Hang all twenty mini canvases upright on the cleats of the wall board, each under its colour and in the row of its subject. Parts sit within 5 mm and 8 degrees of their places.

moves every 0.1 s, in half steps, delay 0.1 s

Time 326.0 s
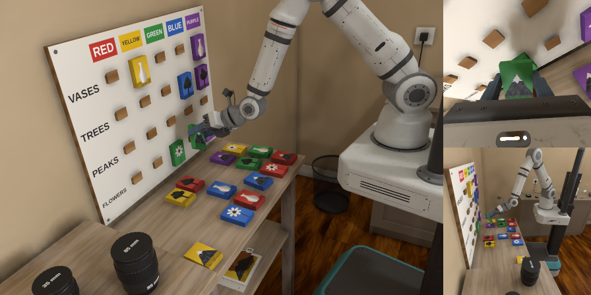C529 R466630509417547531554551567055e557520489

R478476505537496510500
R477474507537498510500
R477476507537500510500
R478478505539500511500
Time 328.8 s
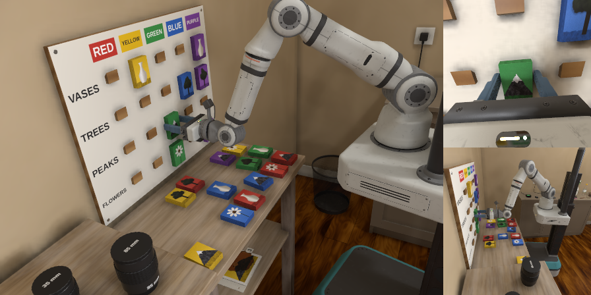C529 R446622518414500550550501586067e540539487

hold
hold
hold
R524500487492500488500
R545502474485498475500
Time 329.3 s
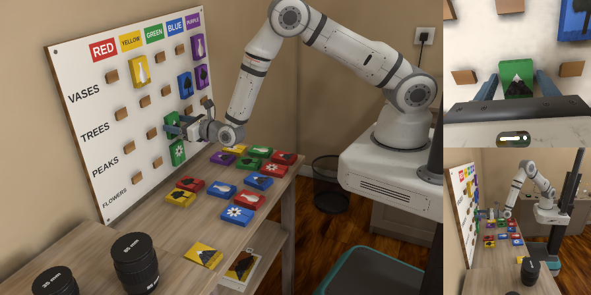C529 R446622517414500550550501586072e540539487

R546502471478494475500
R533512476475490478500
R523522478473488477500
R524522476473488477500
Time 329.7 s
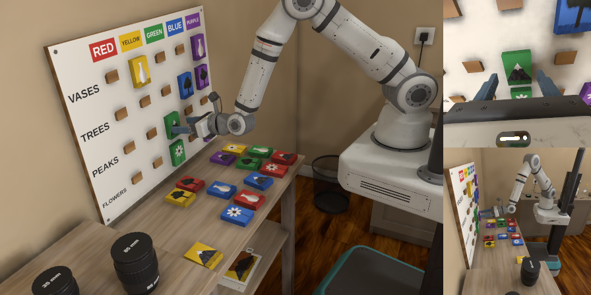C529 R454623512414519547548504588072e549528486

R525522474475490478500
R525526474476490476500
R523528473475490473500
R525530474475492473500
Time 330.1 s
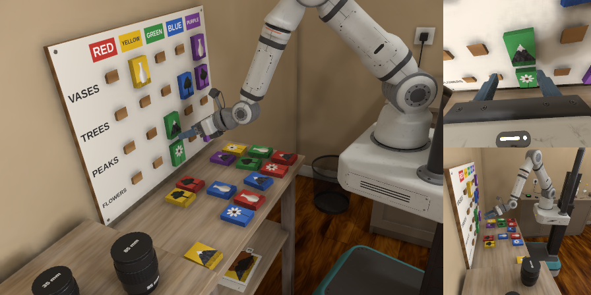C529 R460629506416543532542514590072e555522487

R526530472475494473500
R526530472478494472500
R525530474478494470500
R525532474481494469500
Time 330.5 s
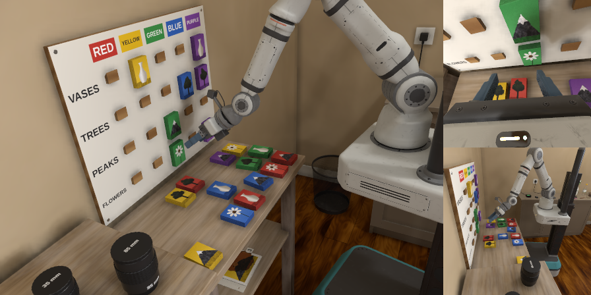C529 R465635500425564518541522589072e559518488

R525534474482494468500
R526532472484496468500
R527534475486498467500
R526534472487496466500
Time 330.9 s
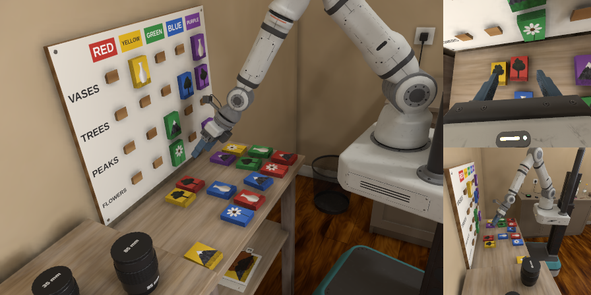C529 R470641495439579507542524587072e559518489

R525534474490496465500
R524532476492498464500
R526532477495500463500
R525534478497498463500
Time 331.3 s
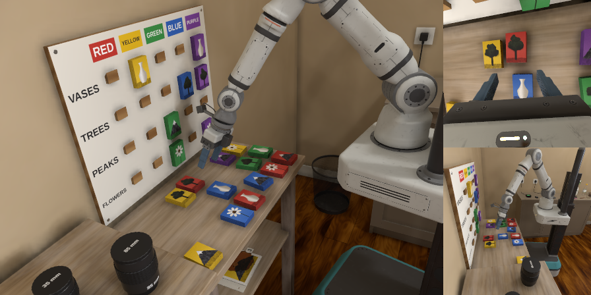C529 R477649489464593499547519586072e555521488

R524534480501498465500
R524532482502500466500
R518526489503500470500
R511520494504500477500
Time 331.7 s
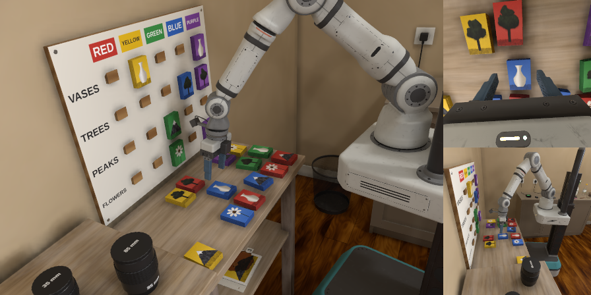C529 R481655486487599498550508586072e549528486

R505512498501500487500
hold
R500500500500500500500
R500498500
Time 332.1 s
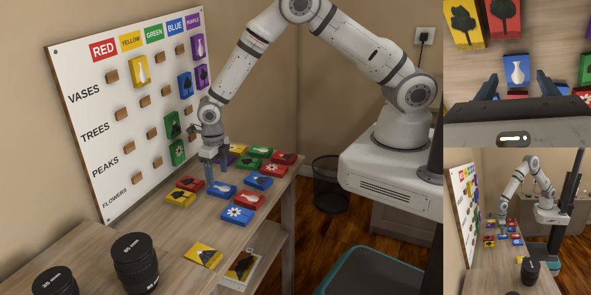C529 R483659484501600499550500586072e546531485

hold
hold
hold
R500532500
